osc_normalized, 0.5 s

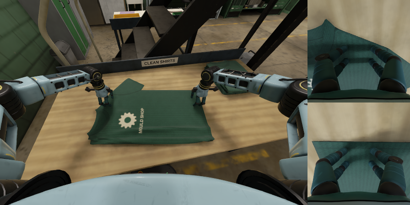R 539 -284 17, 0 0 -100, -100 -1 0, 50, tips 18 -33 131, 19 33 131, -19 33 131, -19 -32 131. L 536 306 17, 0 0 -100, 100 1 0, 50, tips 19 33 131, 19 -33 131, -19 -33 131, -19 33 131. Base. Head 0 54. Camera 127 0 572, 58 0 -81, 0 -100 0

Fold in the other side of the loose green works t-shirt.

[-0.002, -0.001, -0.016, 0.002, 0.003, 0.002, 0.09, 0.006, 0.002, 0.000, 0.000, 0.000, 0.000, 0.000, 0.000, 0.000, 0.000, -0.006, 0.003, -0.002, -0.001, -0.012, 0.000, 0.000, 0.000, 0.10, 0.000, 0.000, 0.000, 0.000, 0.000, 0.000, 0.000, 0.000, 0.000, 0.000, 0.000, 0.000, 0.000, 0.000, 0.000, 0.000, 0.000]
